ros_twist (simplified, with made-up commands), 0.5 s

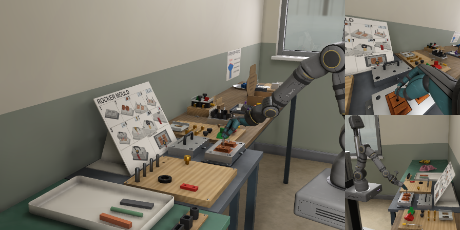R 543 6 79, 40 50 -76, 79 -61 2, 0, tips 13 32 104, 13 48 106, 6 38 55. Base. Camera -260 1368 557, 60 -76 -25, -78 -62 2

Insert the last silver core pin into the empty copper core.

twist: {linear: {x: -0.001, y: 0.001, z: -0.003}, angular: {x: -0.01, y: -0.06, z: 0.00}}
gripper: {position: 0.000}
thumb: {thumb_x: 0.000, thumb_y: 0.000, thumb_z: 0.000}
index: {index_x: 0.000, index_y: 0.000, index_z: 0.000}
middle: {middle_x: 0.000, middle_y: 0.000, middle_z: 0.000}
cmd_vel: {linear: {x: 0.000, y: 0.000}, angular: {z: 0.000}}
